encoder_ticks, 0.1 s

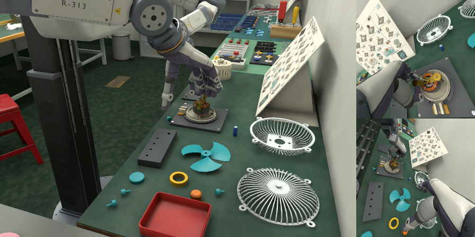R joints 108 75 -118 118 105 -44 -27, 458 -259 193, 0 -1 -100, 49 87 0, 96, tips 15 -12 123, 21 106 124, 4 106 125, -13 107 122, -28 104 102. L joints 67 22 -100 118 30 -101 113, 431 34 65, -2 1 -100, -96 -26 2, 11, tips 19 -28 106, 18 -65 107, 6 -43 72, -10 -41 64, -21 -40 58. Torso joints 729. Base. Camera 628 -820 459, -28 83 -48, 95 32 0
3274,2904,709,3389,3239,1543,1743,96,15,-12,123,21,106,124,4,106,125,-13,107,122,-28,104,102,2810,2300,913,3395,2389,903,3332,11,19,-28,106,18,-65,107,6,-43,72,-10,-41,64,-21,-40,58,729,0,0,2048

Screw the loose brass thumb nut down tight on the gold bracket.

3273,2904,709,3389,3239,1543,1743,96,15,-12,123,21,106,124,4,106,125,-13,107,122,-28,104,102,2810,2300,913,3395,2389,904,3332,4,19,-33,105,19,-58,106,6,-43,73,-10,-41,65,-21,-40,58,729,0,0,2048
